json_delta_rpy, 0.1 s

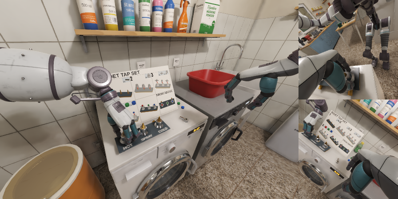R 548 -418 201, 0 1 -100, 87 50 0, 47, tips 21 24 153, 30 91 155, 6 92 155. L 558 59 57, 0 2 -100, 64 77 1, 34, tips 22 -31 154, 30 -84 155, 6 -85 155. Base. Head -8 31. Camera 264 -12 414, 85 -11 -52, -13 -99 0

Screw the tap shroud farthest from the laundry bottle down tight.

{"left": {"position": {"x": -0.5, "y": 0.3, "z": 0.3}, "rotation": {"roll": 0.0, "pitch": -0.1, "yaw": 10.4}, "grip": 0.27}}
